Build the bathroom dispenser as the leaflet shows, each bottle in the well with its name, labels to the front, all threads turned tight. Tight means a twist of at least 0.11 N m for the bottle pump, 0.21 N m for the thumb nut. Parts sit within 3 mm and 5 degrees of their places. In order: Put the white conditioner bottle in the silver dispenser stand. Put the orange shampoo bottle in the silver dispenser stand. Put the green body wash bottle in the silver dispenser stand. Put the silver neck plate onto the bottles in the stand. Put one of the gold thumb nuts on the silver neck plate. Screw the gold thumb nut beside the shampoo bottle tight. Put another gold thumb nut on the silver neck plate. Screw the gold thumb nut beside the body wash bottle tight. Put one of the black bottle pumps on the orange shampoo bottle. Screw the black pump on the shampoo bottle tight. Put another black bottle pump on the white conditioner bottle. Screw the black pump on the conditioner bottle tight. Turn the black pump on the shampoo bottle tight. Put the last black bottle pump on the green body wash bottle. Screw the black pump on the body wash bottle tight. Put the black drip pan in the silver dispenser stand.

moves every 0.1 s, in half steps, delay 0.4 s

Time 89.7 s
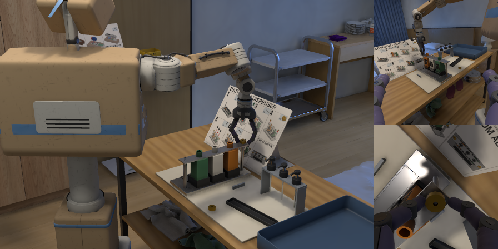C522 R554700708500600500597500475027t500479646i500522647e537604661 L374655700599507486485507401126t500575646i500426647e291637655

R500496498500580500500t500511496i500486495
R499496496500608500500t500512496i500485495
R497496497500612500500t500513495i500484494
R497496497500612500500t500514495i500482493
R499496496500612500500
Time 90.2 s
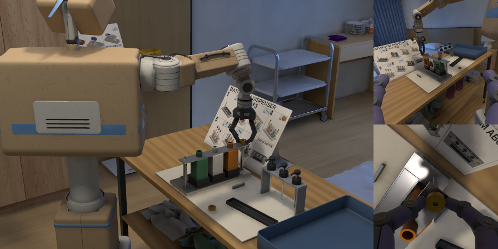C522 R554700708500600500586500449022t500480646i500518646e538605661 L374655700599507486485507401126t500575646i500426647e291638655

R499496496500614500500t500515494i500480492
R499496496500614500500t500516494i500478491
R499496496500614500500
R499496496500614500500
R499496496500614500500
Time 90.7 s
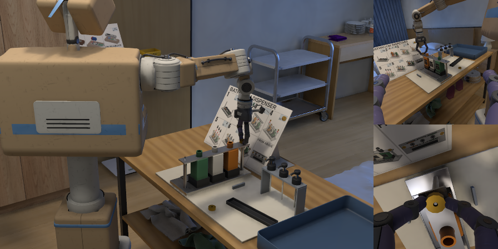C522 R554700708500600500502500400021t500481645i500518646e538609660 L374655700599507486485507401126t500575646i500426647e291638655

R497496497500614500500e494508508
R497496497500614500500e494502510
R499496496500616500500
R499496496500614500500e494496510
R497496497500614500500
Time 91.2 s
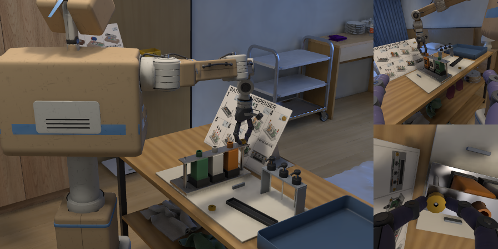C522 R554700708500600500416500446021t500482645i500519646e538612660 L374655700599507486485507401126t500575646i500426647e291638655

R497496497500614500500
R499496496500612500500e494500508
R499496496500612500500
R497496497500614500500e493500506
R497496497500612500500
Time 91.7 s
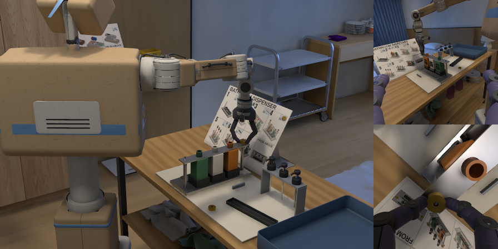C522 R554700708500600500411500545021t500482645i500519646e538612660 L374655700599507486485507401126t500575646i500426647e291638655

R499496496500614500500e493500506
R499496496500614500500
R499494496500614500500e495494505
R499496496500614500500
R499496496502616500500e498500502
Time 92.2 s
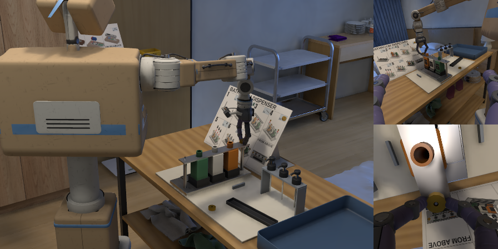C522 R554700708500600500491500600021t500482645i500519646e537612661 L374655700599507486485507401126t500575646i500426647e291638655

R499496496500616500500
R499496496500610500500
R499496496500578498500
R499496496500536498500
hold
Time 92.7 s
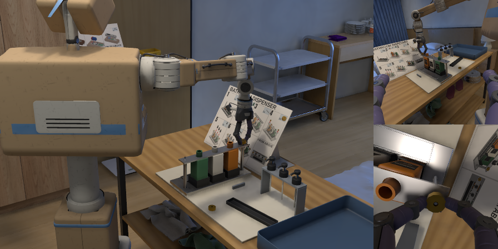C522 R554700708500600500580500559021t500481646i500518646e537612661 L374655700599507486485507401126t500575646i500426647e291637655

hold
Rt500513495i500481493
Rt500506498i500492497
Rt500499500i500501500
Rt500497500i500503500
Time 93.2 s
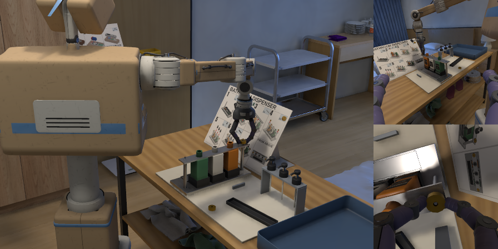C522 R554700708500600500596500528023t500480646i500519646e537613661 L374655700599507486485507401126t500575646i500426647e291637655

R497496497t500496500i500505500
R497496497
hold
Rt500499500
Rt500499500i500501500
Rt500499500
R497496497500496500500t500499500i500501500
R497496497500464500500
R497496497500422500500
R497498497500396500500e501486504
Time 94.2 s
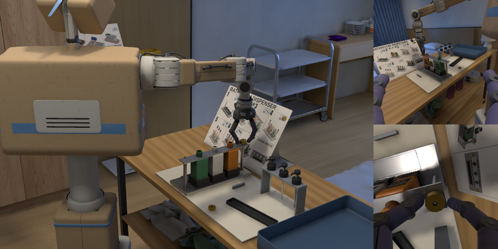C522 R554700708500600500596500528032t500475646i500524646e537613661 L374655700599507486485507401126t500575646i500426647e291637655

R497498495500392500500
R499496494500392502500
R499496496500390502500
R499496496500390500500
R497496497500390500500
